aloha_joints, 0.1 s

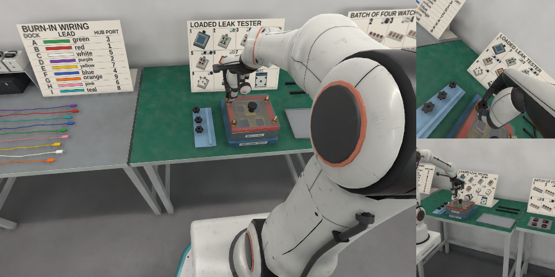R joints 5 0 118 8 31 -32, 604 2 140, -1 0 -100, 99 12 -1, 11, tips 22 44 176, 22 88 178, 9 64 89, -14 60 79, -31 59 72. Torso joints 416. Base. Head -6 54. Camera 14 149 673, 59 -6 -81, -10 -99 0
[0.084, -0.006, 2.064, 0.132, 0.548, -0.551, 0.08, 0.022, 0.044, 0.176, 0.022, 0.088, 0.178, 0.009, 0.064, 0.089, -0.014, 0.060, 0.079, -0.031, 0.059, 0.072, 0.416, 0.000, 0.000, 0.000, -0.104, 0.941]

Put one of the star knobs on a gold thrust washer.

[0.086, -0.003, 2.066, 0.139, 0.542, -0.555, 0.00, 0.022, 0.055, 0.173, 0.023, 0.079, 0.175, 0.009, 0.063, 0.090, -0.014, 0.061, 0.079, -0.030, 0.059, 0.072, 0.416, 0.000, 0.000, 0.000, -0.106, 0.941]
